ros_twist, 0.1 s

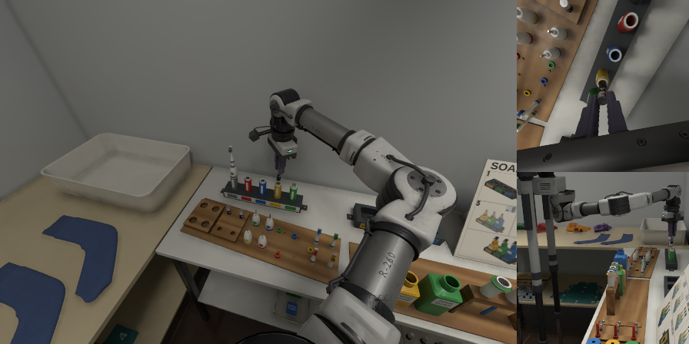R 810 53 970, 1 0 -100, 85 52 1, 12. Base. Camera 253 16 1426, 75 15 -65, 19 -98 0

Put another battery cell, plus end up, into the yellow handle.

twist: {linear: {x: 0.000, y: 0.008, z: -0.042}, angular: {x: 0.00, y: 0.00, z: 0.00}}
gripper: {position: 0.000}
cmd_vel: {linear: {x: 0.000, y: 0.000}, angular: {z: 0.00}}
